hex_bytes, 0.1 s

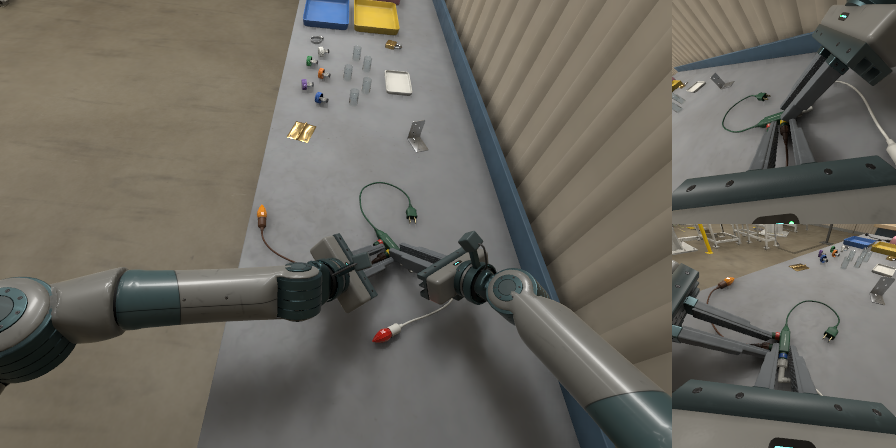R 187 602 381, -47 60 65, 83 5 55, 19. L 146 601 369, 63 52 58, 53 25 -81, 22. Camera 626, 7 80 59, 100 -8 0

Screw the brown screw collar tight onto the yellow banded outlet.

800800800800800800FFF8487ED7D57AE80475CD3C
